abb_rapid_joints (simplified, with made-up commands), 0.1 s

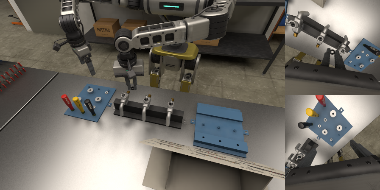R joints 118 56 -122 98 -75 80 -115, 454 -303 1056, 0 0 -100, -47 -88 0, 110. L joints 97 1 -98 65 -80 86 -93, 490 -43 1040, 0 0 -100, 39 -92 -1, 15. Torso joints 479. Base. Camera 896 223 1498, -60 -33 -73, -40 91 -8
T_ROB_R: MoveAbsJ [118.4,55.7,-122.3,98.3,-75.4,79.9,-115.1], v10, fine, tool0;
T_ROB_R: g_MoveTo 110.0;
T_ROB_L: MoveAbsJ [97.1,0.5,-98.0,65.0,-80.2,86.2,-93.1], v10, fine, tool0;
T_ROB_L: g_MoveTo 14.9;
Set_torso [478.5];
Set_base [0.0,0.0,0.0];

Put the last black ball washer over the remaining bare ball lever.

T_ROB_R: MoveAbsJ [118.4,55.7,-122.2,98.2,-75.4,79.9,-115.1], v10, fine, tool0;
T_ROB_L: MoveAbsJ [95.5,-8.3,-97.6,53.8,-80.8,86.3,-100.8], v500, fine, tool0;
T_ROB_L: g_MoveTo 0.2;
